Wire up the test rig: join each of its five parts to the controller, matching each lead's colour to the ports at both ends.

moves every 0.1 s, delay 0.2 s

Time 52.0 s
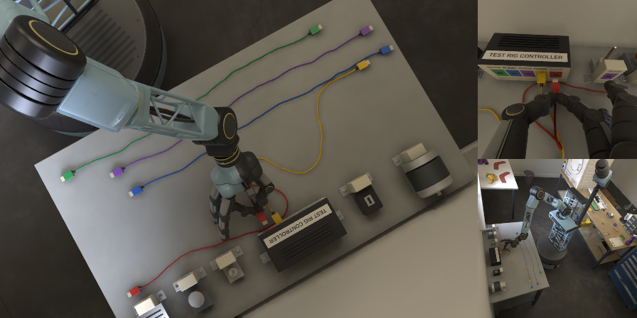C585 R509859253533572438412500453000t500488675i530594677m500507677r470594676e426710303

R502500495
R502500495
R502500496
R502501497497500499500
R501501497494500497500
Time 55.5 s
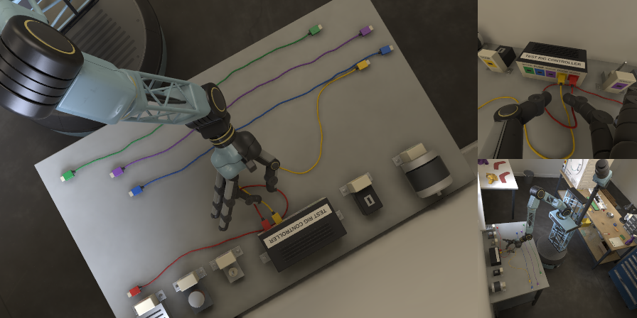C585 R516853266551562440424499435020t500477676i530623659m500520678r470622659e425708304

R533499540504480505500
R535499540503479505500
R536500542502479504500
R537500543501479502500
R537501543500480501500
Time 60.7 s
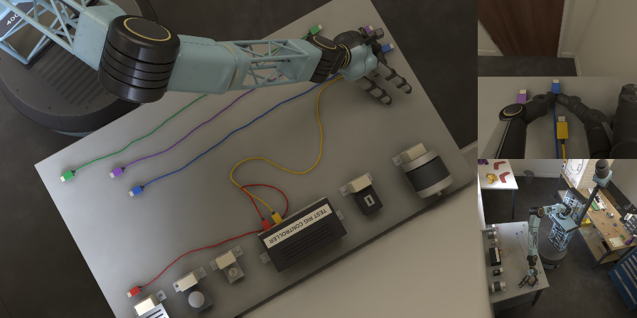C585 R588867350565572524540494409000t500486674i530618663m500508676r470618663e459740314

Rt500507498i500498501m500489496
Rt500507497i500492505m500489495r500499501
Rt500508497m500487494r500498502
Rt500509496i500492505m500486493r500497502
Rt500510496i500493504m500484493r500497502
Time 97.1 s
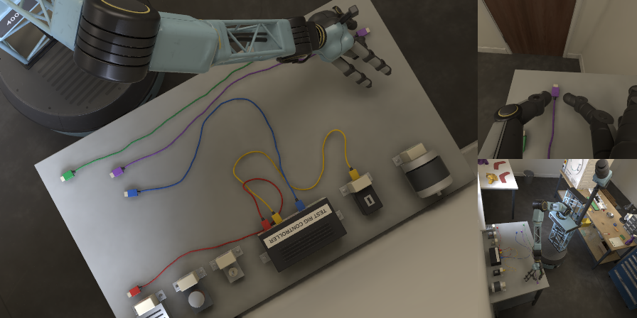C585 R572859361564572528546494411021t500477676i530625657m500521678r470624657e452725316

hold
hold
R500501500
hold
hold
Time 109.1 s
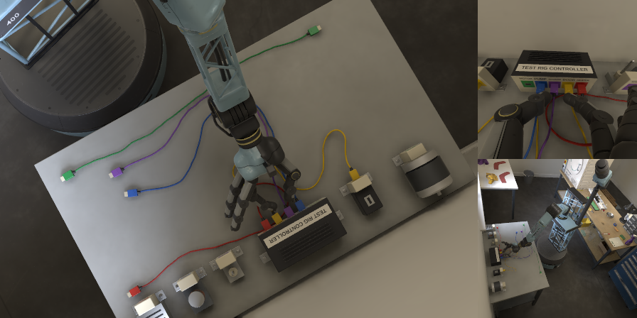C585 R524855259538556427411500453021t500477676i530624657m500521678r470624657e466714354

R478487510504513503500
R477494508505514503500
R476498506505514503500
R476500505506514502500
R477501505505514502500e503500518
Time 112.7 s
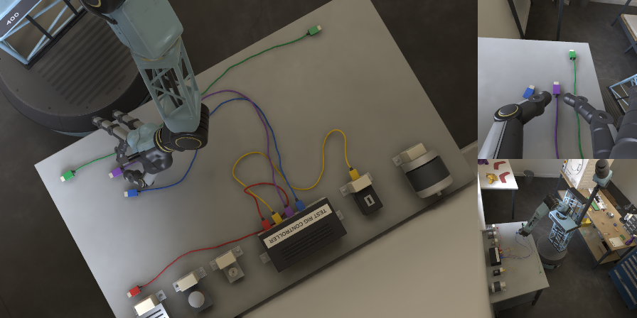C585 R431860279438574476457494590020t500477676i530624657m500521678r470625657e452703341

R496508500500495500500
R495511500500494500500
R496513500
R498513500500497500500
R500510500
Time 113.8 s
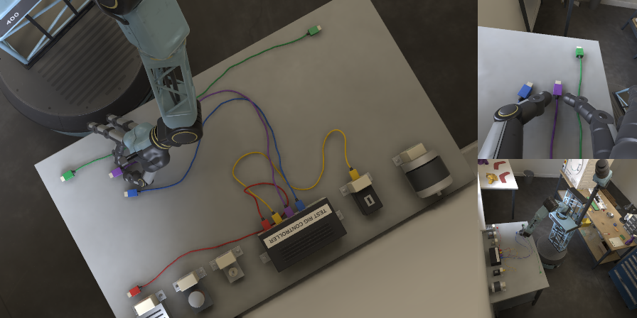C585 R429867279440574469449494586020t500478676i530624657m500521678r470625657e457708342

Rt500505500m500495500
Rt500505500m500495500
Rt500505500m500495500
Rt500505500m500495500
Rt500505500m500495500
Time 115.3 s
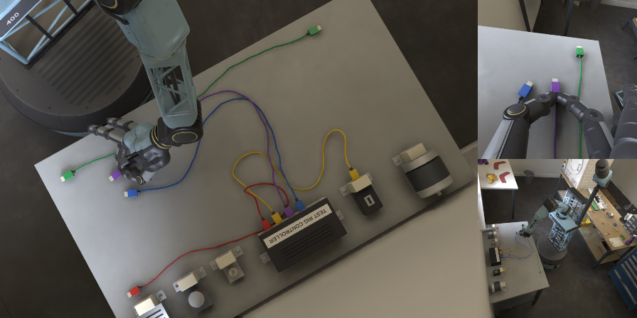C585 R429867279440574470449494586000t500489676i530616664m500507679r470616664e457708342

Ri500492505r500492505
R499500500i500492505r500492505
R500498500i500492505r500492505
R500496500i500492504r500492505
R500493500499498499500
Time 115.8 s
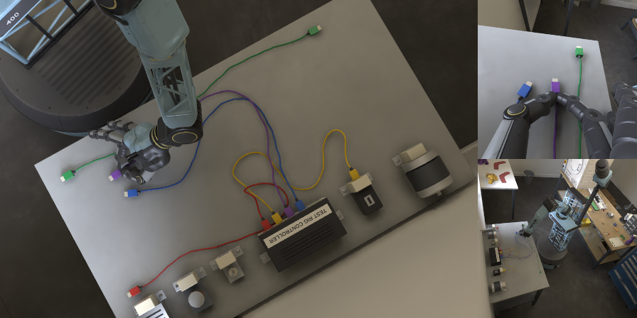C585 R429867279440574470449493586000t500489676i530604672m500507679r470609669e456707341

R499489500499495499500
R499482501500492500500t500527485i500495502m500458472r500496502
R502479499500490500500t500522488i500492503m500465479r500495503
R507480496500487499500t500517492i500492503m500473485r500495503e493483520
R514484492500484499500t500515493i500497501m500475487r500497501
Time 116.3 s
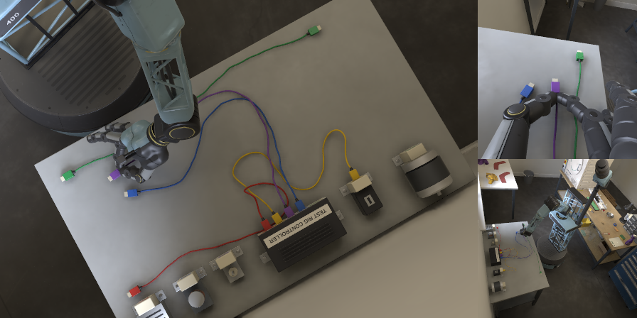C585 R429861279443575466442494582000t500489676i530595676m500507679r470600674e453701346

R520489489500482498500i500502500r500501499
R524493485500481498500
R525496483500480498500t500518491i500503499m500470483r500500499
R526497483500479499500t500521489m500466480r500499500
R526498484500479499500t500524487m500462476r500498501
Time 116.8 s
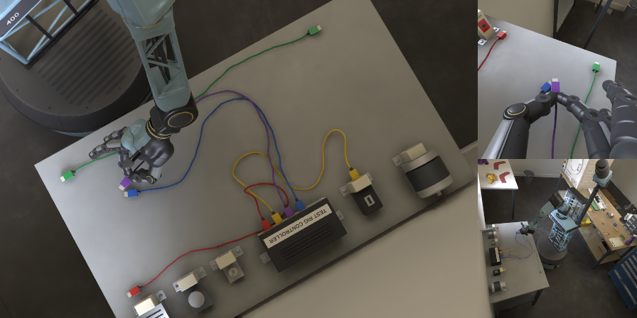C585 R438855273457576451421495561000t500489676i530593677m500507679r470598675e452697354

R525499484499480499500t500527485i500501499m500458472r500498501e515508522
R525500484498480499500t500530482m500455467
R522500486498481499500t500531481m500453465
R517500489499485499500r500499500
R511500492499489500500e509509512
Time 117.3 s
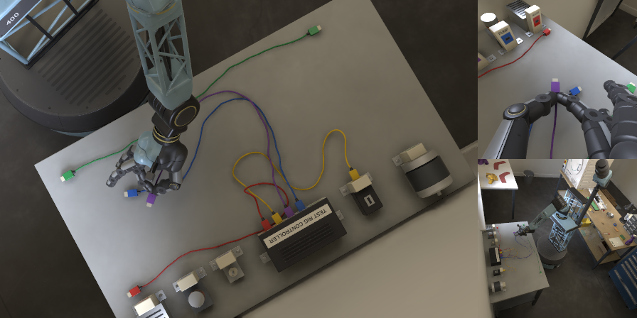C585 R450854265476576440406496534000t500489676i530594676m500507679r470596676e457699361

R511500492499491500500t500529482m500455468r500499500e496498491
R512500491499490499500t500525486i500496502m500462475r500496502
R514500489499487499500t500523488i500497501m500464478r500497501
R516501488499485499500t500526485i500499501m500460473r500499500
R519501487499483499500t500529483i500502499m500455468r500502499
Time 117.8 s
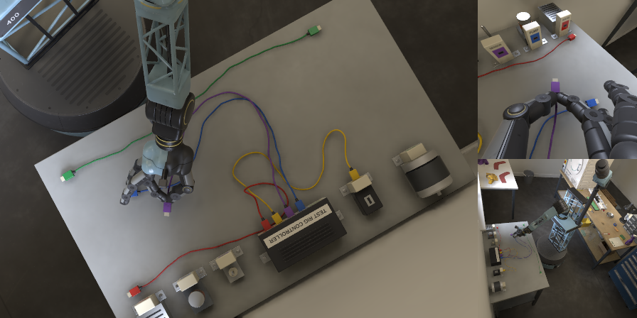C585 R458854260491576435401497511000t500489676i530592677m500507679r470592677e457700360

R521502486499481499500t500531481m500453465
R522502484500480498500
R522504483500479498500
R521504482500480498500i500501500r500501500
R521504482500481498500
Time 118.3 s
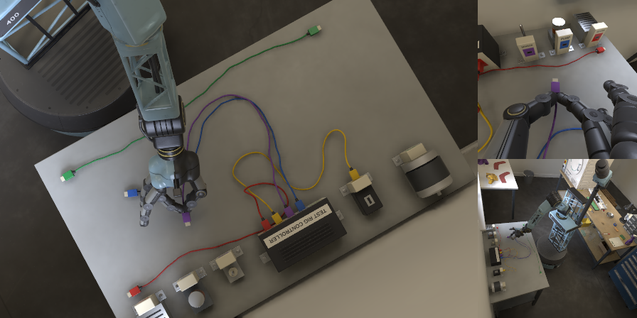C585 R467856254509575434401498484000t500489676i530593677m500507679r470593677e448697343

R519504480500485499500
R517504478500489499500
R514503481500494499500
R509501486500497499500
R504500493
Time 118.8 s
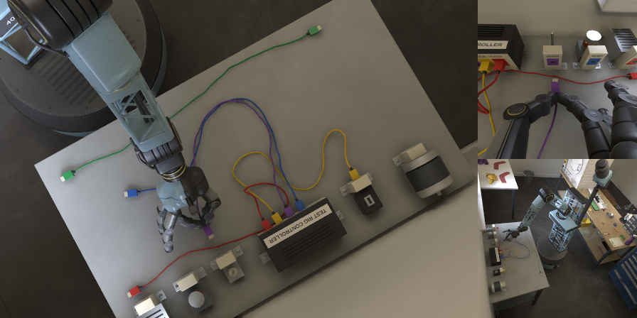C585 R478858243529575440410499456000t500489676i530595676m500507679r470594677e436700323

Rt500526485i500498501m500459473r500498501
R500500499t500521488i500494502m500466479r500495502
Rt500516492m500473485r500495502
Rt500515493i500498501m500475487r500498500
Ri500502499r500502499
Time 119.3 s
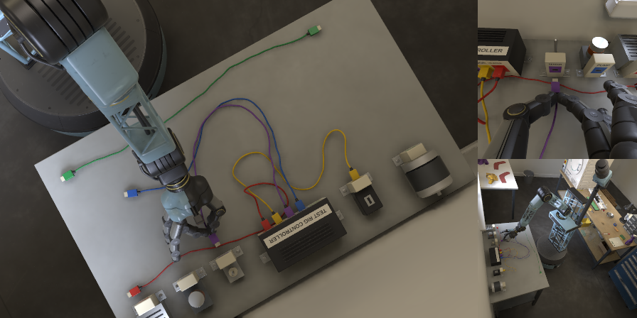C585 R480858240530574440411500455000t500489676i530591678m500507679r470592678e435700322

Ri500504499
R500500499r500503499
R502500497500501500500i500502499r500502499
R503500495i500501499
R505500494500502500500
R505500493500502500500r500501500
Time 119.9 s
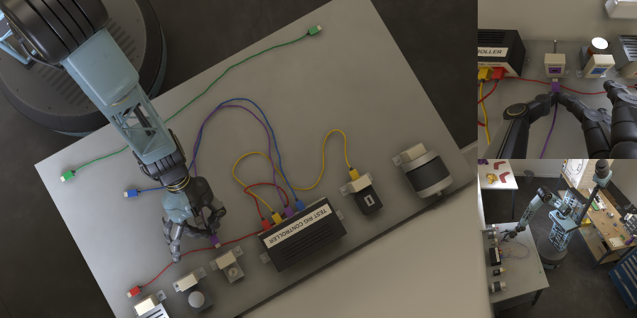C585 R481858240530575440410500455000t500489676i530593677m500507679r470593677e436701322

R505500493500502500500
R504500494
R503499495
R503499495
R502500496e503502501
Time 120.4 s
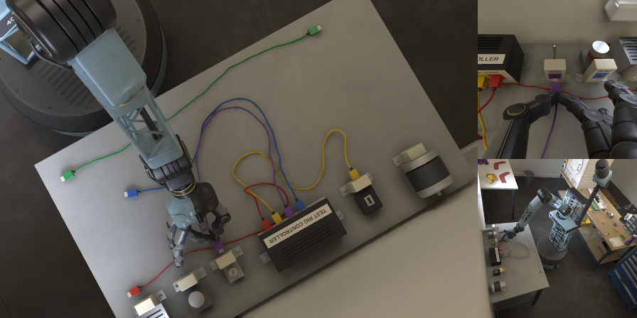C585 R483858236528575440409500458000t500489676i530594676m500507679r470594677e438702322

R502500496e503502501
R502500497497500498500e503504499
R501500497494500497500
R501502497491500496500t500518491m500470483
R502502496490500495500t500521489m500466480
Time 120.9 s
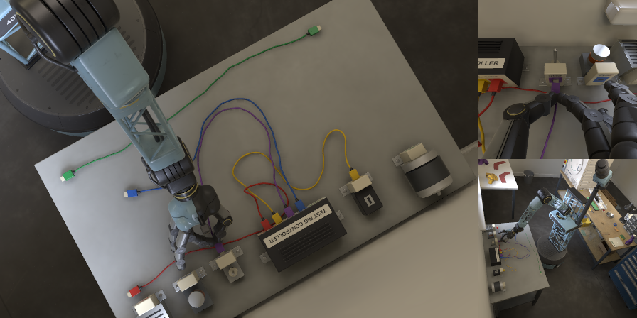C585 R484858235529573438409500458000t500489676i530594676m500507679r470594677e439703322

R502503494489501495500t500524487m500462476
R502502493491501495500t500527485m500458472
R503501491494500497500t500530482m500455467
R504500489t500531481m500453465
R505499487
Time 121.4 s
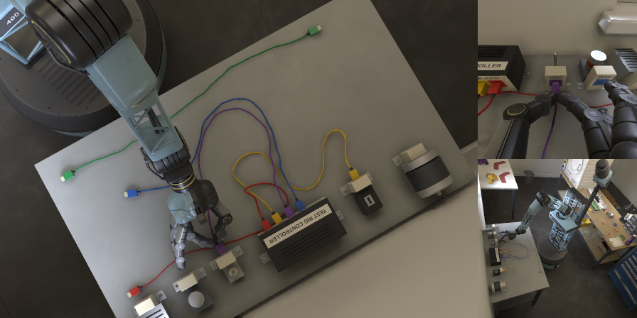C585 R484859234534561428409500458000t500489676i530594676m500507679r470594677e443708320

R505500488
R505501487
R505501488
R504501492
R502501497
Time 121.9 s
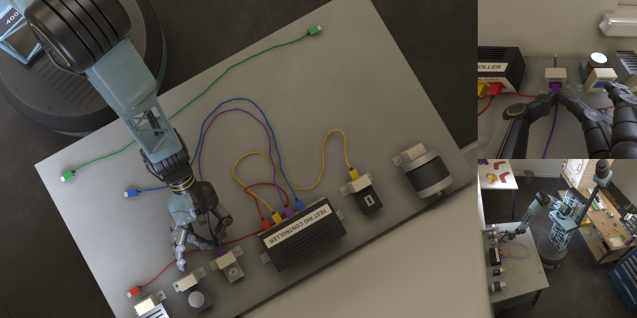C585 R484859233534561428410500457000t500489675i530594676m500507679r470594677e442709320

R500500500
R498500502499501499500
hold
hold
R500500499t500530482i500501500m500454466r500501499
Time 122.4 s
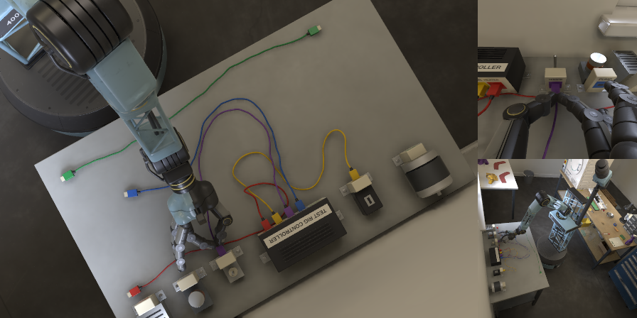C585 R484859234534559427410500457000t500489675i530594676m500507679r470594677e443709320

R500500498t500520489i500509496m500467478r500509495
Rt500501497i500520489m500494493r500522487
R500499500t500489500m500512499r500522487
R498498503t500488501i500516489m500514500r500516489
R496496507t500489502i500514489m500512502r500512491
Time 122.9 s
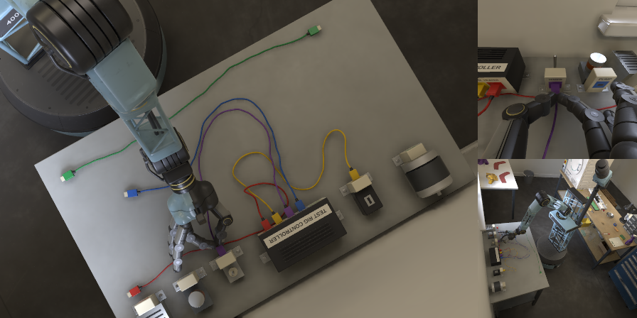C585 R484859233534559427410500457000t500487674i530611668m500509676r470613666e443709320

R494492511500502500500t500495501
R493489513500504500500
R492488516501507501500
R490490515502509502500
R488493513503513502500
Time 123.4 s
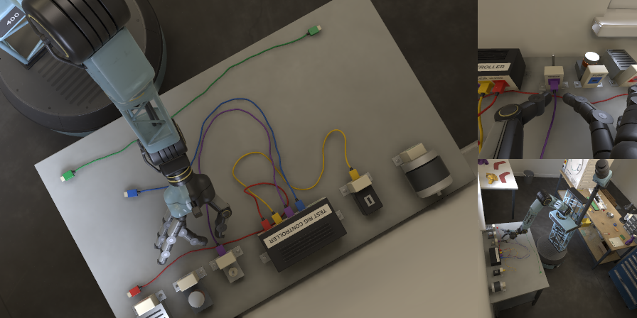C585 R481855239531560426407500462019t500477676i530624657m500520678r470624657e443704325

R488495511504516502500e518494534
R488497511505518502500
R488499510505519502500
R488500509505519502500
R489501508505517502500e526509539
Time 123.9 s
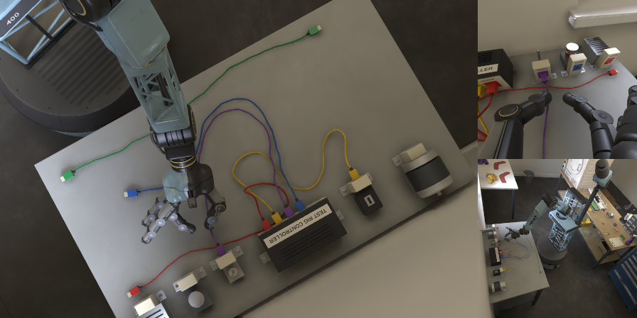C585 R474853245509565425401499488020t500477676i530625657m500520678r470625657e450701340

R491500507504516501500
R492500506503515500500e515507522
R491500505503515500500e503502504
R488501506503516501500e492497488
R487501507503518501500e487495480
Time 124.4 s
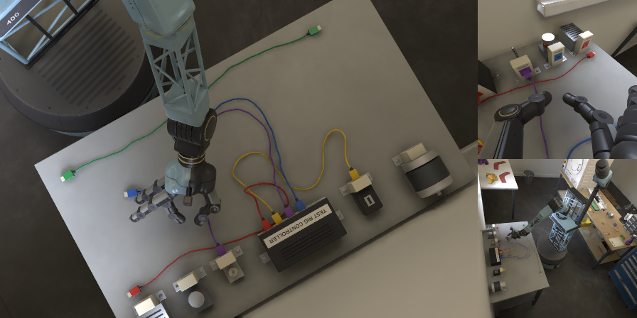C585 R469853248489570430401499515020t500477676i530625657m500520678r470625657e458704352

R485501509503520500500e487496479
R484500508502520500500
R484500509502520500500
R484501508502520500500
R484501508502520500500
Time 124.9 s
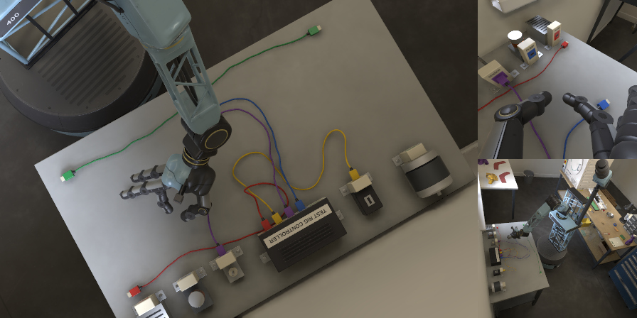C585 R461853253467573440411497546020t500477676i530625657m500520678r470625657e453702344

R483501508502520500500
R483500509501520501500
R482500509501521501500
R482501509501520501500
R480501509501520500500
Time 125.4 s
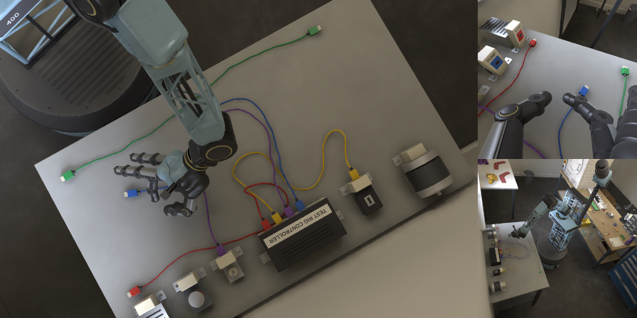C585 R453853258449574456432496573020t500477676i530625657m500520678r470625657e450704336

R480502509501520501500
R480502509500521501500
R483505508501519501500
R486507506501518501500
R491509503501515500500e493511477
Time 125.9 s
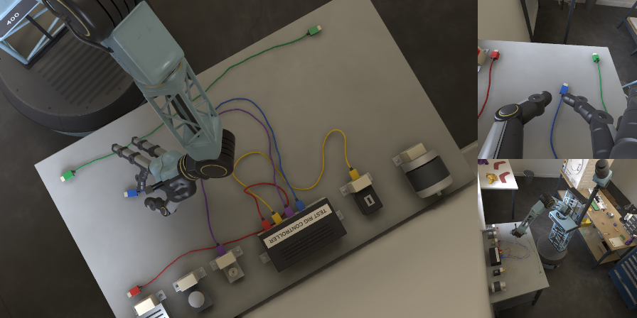C585 R443855263436574477461495592020t500477676i530625657m500520678r470625657e448706329

R496511500501513500500e493512476
R498510499501509499500e493509480
R500507499500506499500e494506486
Re493503489
R500501500500501500500
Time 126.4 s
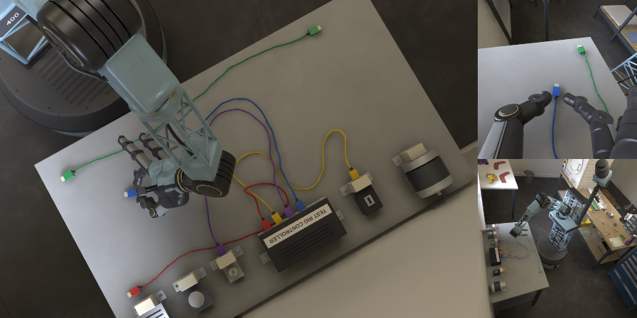C585 R441859264433574491480494598020t500477676i530625657m500520678r470625657e446711321

Re495500494
hold
hold
hold
R499501500
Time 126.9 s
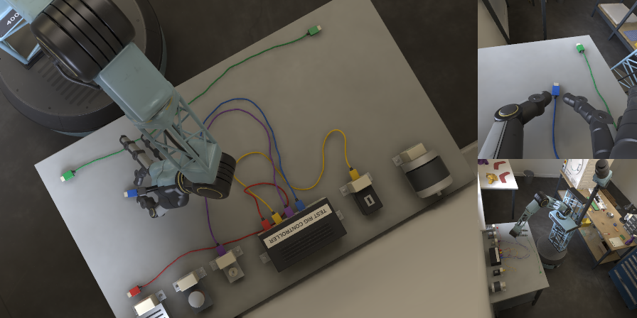C585 R441860264433574492481494598020t500477676i530625657m500520678r470625657e443712317

R499503499
R498505499
R497507499500499500500
R496510499
R497512499
R499512500
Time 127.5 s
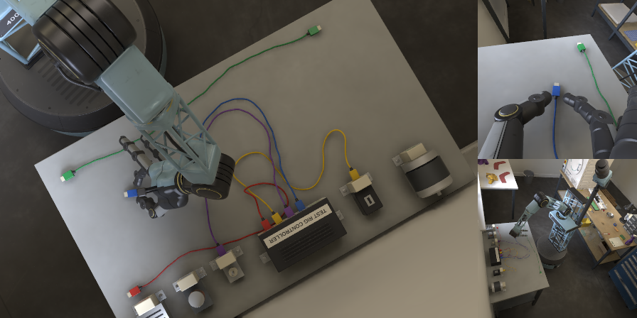C585 R440862264433574491480494598020t500477676i530625657m500520678r470625657e444713316

R499510500
R500507500
R500504500
R500502500
hold
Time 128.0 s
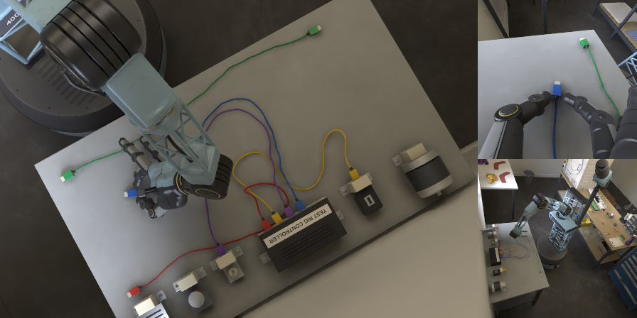C585 R439867264433574491480494598020t500477676i530625657m500520678r470625657e445716315

hold
R500501501t500503500m500496500
R500500501t500505500m500495500
Rm500495500
R500501500t500505500m500495500
Rt500505500m500495500
Rt500505500m500495500
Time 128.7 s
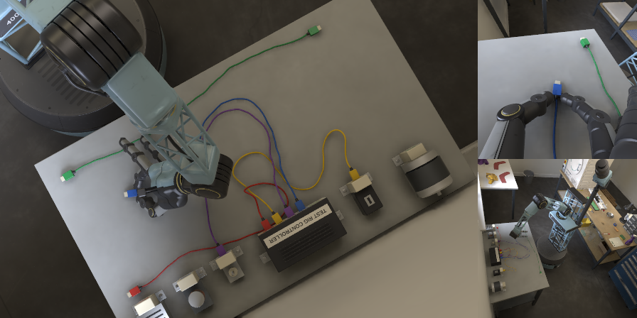C585 R439867264433574491480494598010t500482676i530625657m500515678r470625657e445716315

Rt500505500m500494500
Rt500505500m500494500
Rt500505500
Rt500506498i500499501m500490496r500499501
Rt500519491i500494505m500472484r500496503
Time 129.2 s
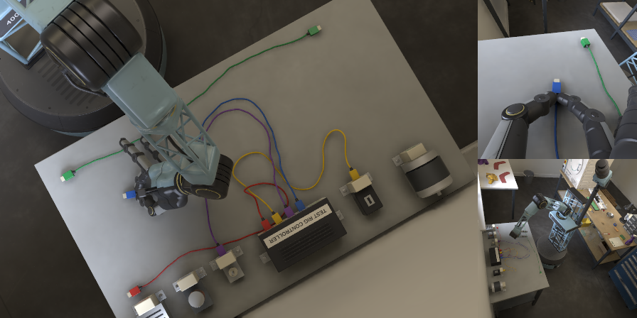C585 R439867264433574491480494598000t500487676i530625657m500508679r470625657e445716315

Rt500529483i500493506m500457470r500493506
Rt500532481i500492506m500454466r500493506
Ri500492506r500492506
Ri500492506r500492506
Ri500492505r500492506
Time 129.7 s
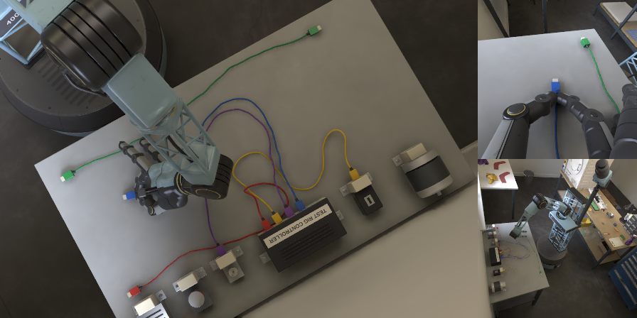C585 R439867264433574491480494598000t500489676i530615664m500507678r470616664e445716315

Ri500492505r500492505
Ri500492505
R499498500i500492505r500495503
R499496500500499500500i500492505r500492505
R499494500499498500500
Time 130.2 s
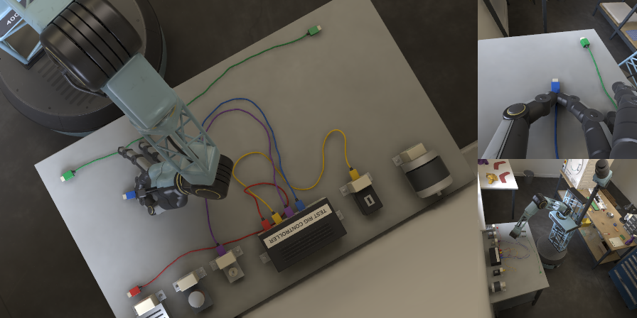C585 R439867264433574492480493598000t500489676i530603672m500507678r470609669e445716315

R500490501499495500500t500530482i500496502m500457469r500494503
R500484501499492500500t500525486i500497501m500463476r500495503
R501480500500488500500t500520490i500496502m500470483r500493503
R502479498500485500500t500515493i500496501m500476488
R504483495499482499500i500498501r500498501
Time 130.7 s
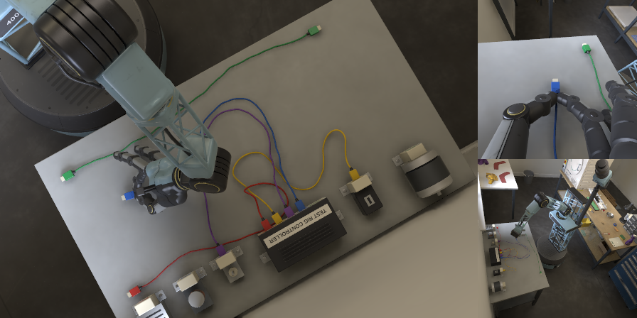C585 R439861264435574484470494595000t500489676i530596676m500507678r470599675e443710319

R504487492499481499500t500517492i500499500m500474486r500498501
R505492490499480499500r500498500
R506495488500480500500t500520490m500470482r500499500
R507497488500479500500t500523488i500501499m500465478r500500499
R507498488499479499500t500526485m500461474e502492514
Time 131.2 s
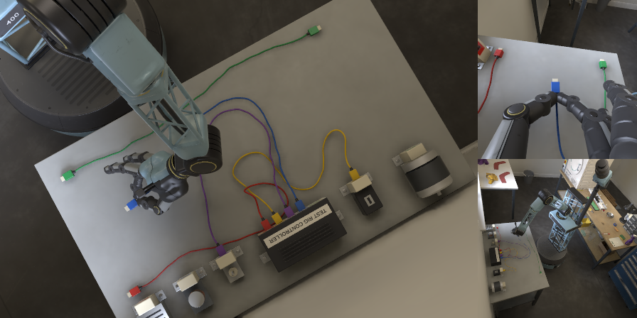C585 R442855259445575463440495580000t500489676i530593677m500507679r470594677e441702326

R506499489499479499500t500529483m500458470e502492514
R506499489499480499500t500532481m500454466e502493513
R505499487499480499500
R505499487499479499500
R505499488499479500500
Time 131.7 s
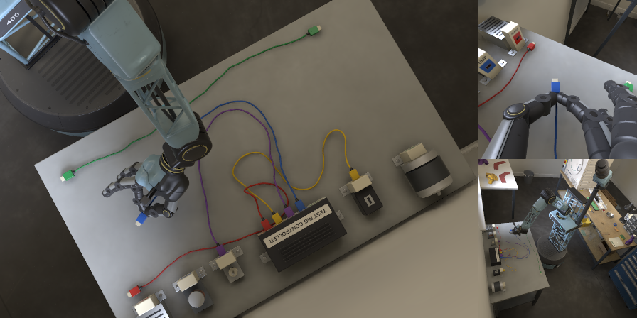C585 R445854252462575446416497554000t500489676i530594676m500507678r470594676e442698332

R505500489499479499500
R505501489499480499500
R503501490499482499500
R504500489499483499500e485495486
R504501489500482499500e477494477
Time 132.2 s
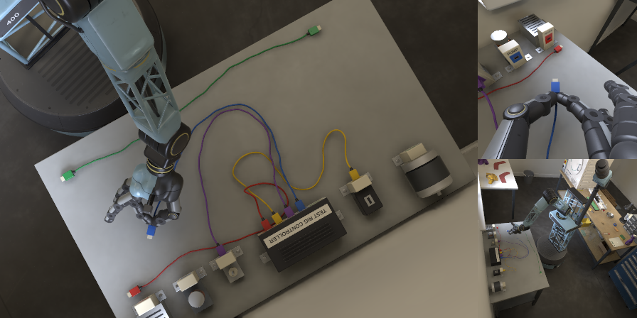C585 R448854246484575435402498522000t500489676i530594676m500507678r470594676e442697335

R504501488500482499500e472495473
R504503489500481499500
R505503488499480499500
R504503486500479499500
R504503486500479499500
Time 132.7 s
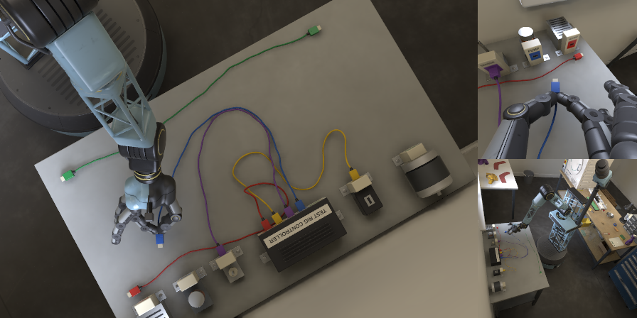C585 R451856241503575433400498494000t500489676i530594676m500507678r470594676e433695326

R505503486500480498500
R505504485500482498500
R507504482500486499500
R509503480500491499500
R509502482500495499500t500531482m500455468r500500501
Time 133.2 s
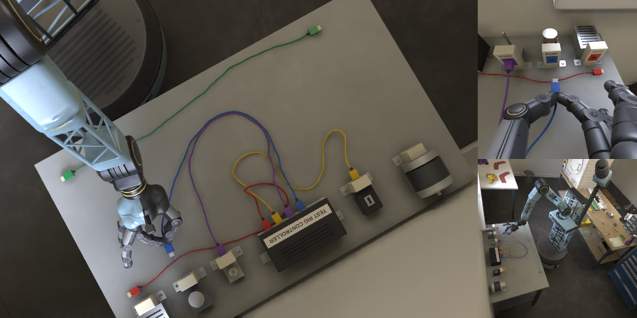C585 R454858234526575439408499460000t500489676i530594676m500507678r470594676e413697308

R507501487t500528484i500499501m500459472r500499501
R504501493t500525487m500463476
Rt500520490i500496502m500470482r500496502
R500500499t500515493i500497501m500476487r500497501
Ri500499500r500499500
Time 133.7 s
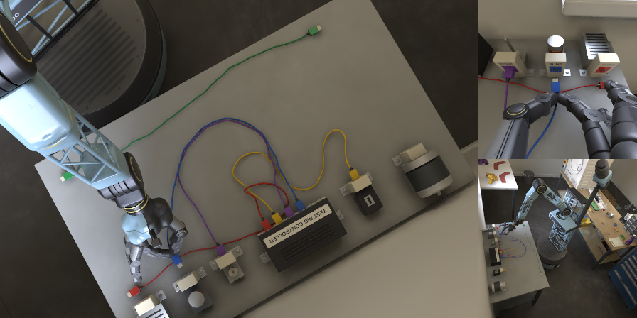C585 R457859228529574440410500456000t500489676i530593677m500507679r470593677e411699304

Ri500502499r500501499
Rr500502499
Ri500502499r500502499
R500500499
R502500497
R503499494i500501500r500501500
R504499493
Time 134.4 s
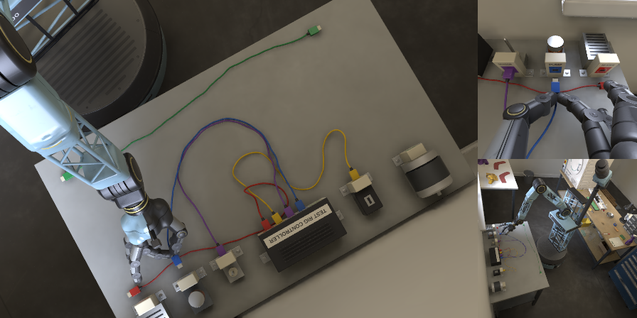C585 R457859228530574440410500456000t500489676i530593677m500507679r470593676e411699304

R504499492500501500500
R504500493
R504500494
R504500495
R503499495
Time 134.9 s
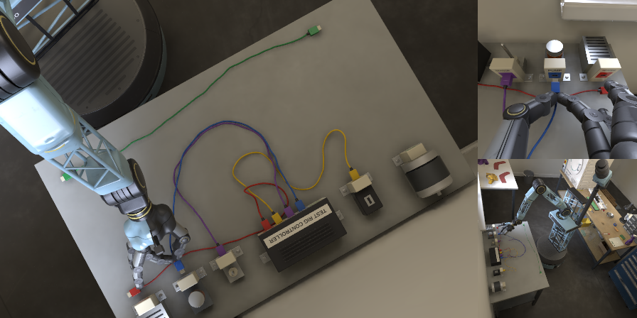C585 R459859224529574440410500457000t500489676i530595677m500507679r470594676e412701303

R503499496
R502500497499500499500
R502501497496500498500t500517492m500475486
R502502497493500497500t500520490m500470482
R501502497491500496500t500523488m500465478
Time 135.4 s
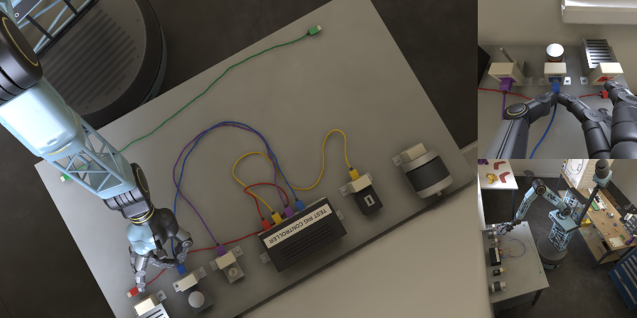C585 R461858222530574439410500457000t500489676i530595677m500507679r470594676e413702303

R501502495490500495500t500526486m500461475
R502502494489500494500t500529483m500457470
R503501493491500495500t500532481m500454466
R504501491e506509495
R505500489e506505498
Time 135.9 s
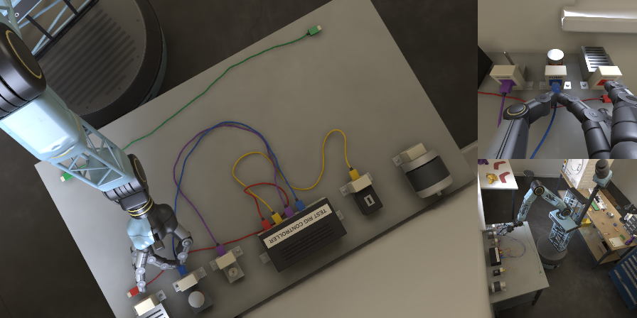C585 R461859222535562429410500456000t500489676i530595677m500507679r470594676e413707298

R505499489e504504498
R506500488e502505498
R505500487498501499500e502506497
R505501488
R504501493
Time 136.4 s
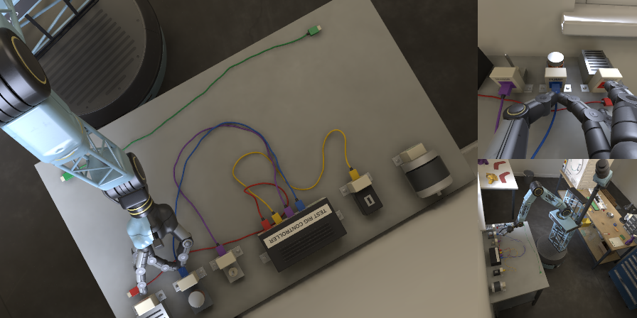C585 R461859221535560428410500456000t500489675i530594677m500508679r470594676e414708298

R502500497
R500500500
R499499501
R498499501
hold
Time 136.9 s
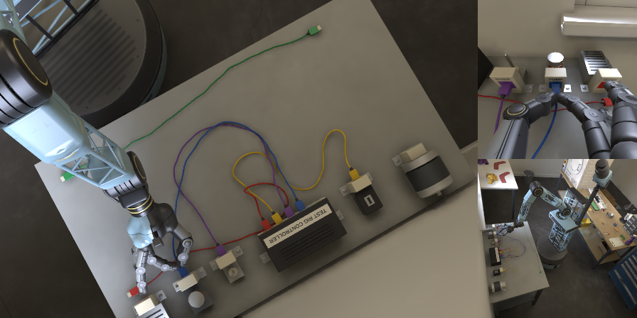C585 R461859221535559427410500456000t500489675i530594677m500507679r470594676e414708298

R499499501
hold
Rt500531482
R500499500t500524486i500506497m500462474r500506497
R500499498t500507495i500517491m500486490r500517491
R500499499t500491500i500521488m500508498r500527483
R500499500t500488501i500519488m500514500r500522485
